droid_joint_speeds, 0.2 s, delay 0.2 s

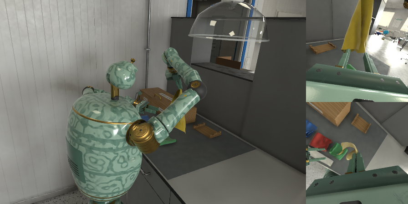R joints 131 13 -79 82 -136 133 -18, 502 -38 1298, 46 -5 -89, 54 -78 32, 2. L joints 83 71 -88 132 -3 3 -102, 448 103 1111, 43 -90 -9, -90 -43 -1, 41. Torso joints 315. Base. Camera -451 -833 1644, 64 69 -34, 74 -67 5

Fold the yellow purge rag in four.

[0.00, 0.00, 0.00, 0.00, 0.00, 0.00, 0.00, 0.97, 0.00, 0.00, 0.00, 0.00, 0.00, 0.00, 0.00, 0.63, 0.000, 0.000, 0.000, 0.00]
